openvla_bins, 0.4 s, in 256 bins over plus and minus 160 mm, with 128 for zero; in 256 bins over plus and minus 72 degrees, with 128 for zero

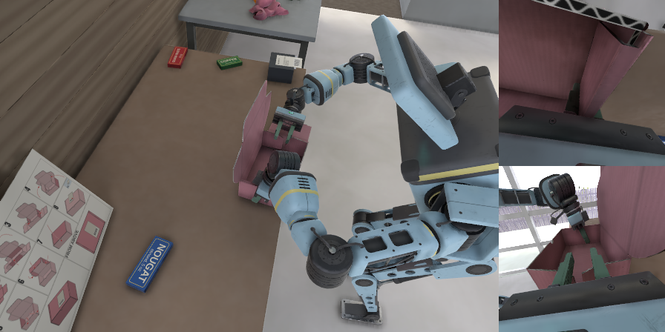R 116 -100 1267, -31 75 -58, -94 -33 7, 31. L 24 101 1172, -36 52 77, -32 71 -63, 10. Base. Camera 1762, 6 -64 -77

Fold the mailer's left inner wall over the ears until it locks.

128 128 128 128 128 128 76 128 131 131 128 128 128 20 128 128 128
